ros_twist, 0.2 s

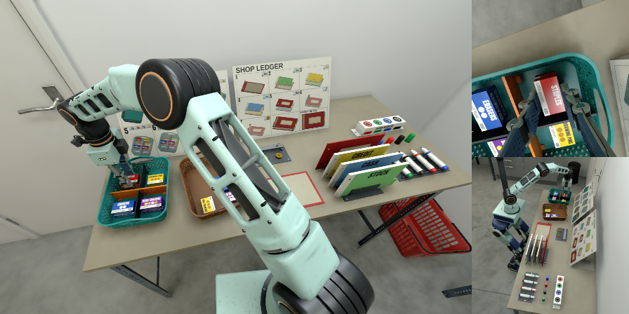R 435 464 46, 0 -1 -100, 100 8 0, 33. Base. Camera -2 128 615, 66 -6 -75, -9 -100 0

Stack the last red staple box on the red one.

twist: {linear: {x: -0.003, y: 0.001, z: -0.017}, angular: {x: 0.00, y: 0.00, z: 0.00}}
gripper: {position: 0.032}
cmd_vel: {linear: {x: 0.000, y: 0.000}, angular: {z: 0.00}}
